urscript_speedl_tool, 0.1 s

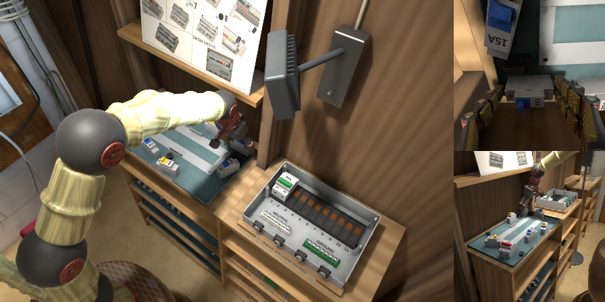R 35 878 711, 21 94 27, -80 0 60, 87. Base. Camera 919, -1 79 61, 100 1 0

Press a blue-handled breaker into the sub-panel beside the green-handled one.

speedl(in_tool([0.000, 0.000, 0.000, 0.00, 0.00, 0.00]), a=5)
rq_move(129)
set_base([0.000, 0.000, 0.00])
